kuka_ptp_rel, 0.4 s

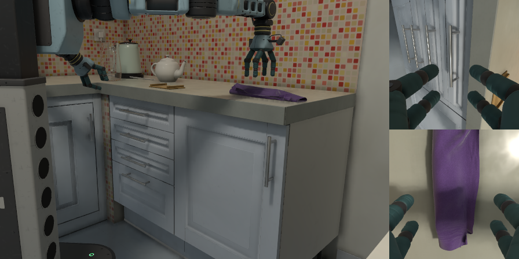R joints 118 90 -116 51 -91 92 4, 318 -725 722, 0 0 -100, -73 68 0, 92, tips 19 -55 131, 19 54 131, -19 54 131, -19 -54 131. L joints 89 25 -110 105 -140 40 65, 523 -55 659, 53 -48 -70, 51 -47 72, 35, tips 19 25 131, 19 -26 131, -19 -26 131, -19 25 131. Torso joints 632. Base. Camera -917 -548 784, 97 5 -22, 5 -100 1

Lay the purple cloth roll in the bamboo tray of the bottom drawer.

R: PTP_REL {A1 -3.02, A2 0.96, A3 -1.91, A4 1.49, A5 2.79, A6 -4.53, A7 1.67}
R: GRIP(93.6)
L: GRIP(34.3)
